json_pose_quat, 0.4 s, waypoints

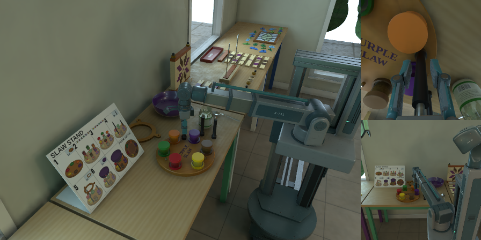R 261 -596 86, 0 0 -100, -86 -50 0, 34. Base. Camera 1331 -120 971, -74 -35 -58, -43 91 0
{"arm": {"position": [0.261, -0.596, 0.086], "rotation": [0.001, -0.867, 0.498, -0.001], "gripper": 0.034}, "base": [0.000, 0.000, 0.000]}

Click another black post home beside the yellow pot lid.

{"arm": {"position": [0.251, -0.589, 0.201], "rotation": [0.001, -0.898, 0.440, -0.002]}}
